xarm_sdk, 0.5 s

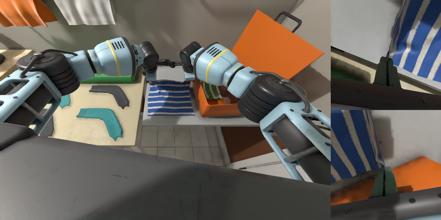R 695 -42 846, 30 -10 -95, 94 17 28, 2. L 661 160 847, 30 5 -95, -94 -17 -30, 2. Base. Head 9 57. Camera 182 11 1300, 53 9 -84, 16 -99 0
right.set_servo_cartesian([695.3, -42.0, 846.4, 163.3, 8.2, 98.0])
right.set_gripper_position(15)
left.set_servo_cartesian([661.3, 160.0, 846.8, -162.4, -0.2, -79.7])
left.set_gripper_position(15)
base.move(0.0, 0.0, 0.0)
head.move(9.2, 57.2)

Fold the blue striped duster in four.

right.set_servo_cartesian([702.8, -39.3, 819.4, 160.9, 10.9, 96.5])
right.set_gripper_position(1)
left.set_servo_cartesian([670.4, 160.2, 818.6, -160.3, -0.3, -79.6])
left.set_gripper_position(0)
base.move(0.2, 0.1, 0.0)
head.move(9.1, 57.2)
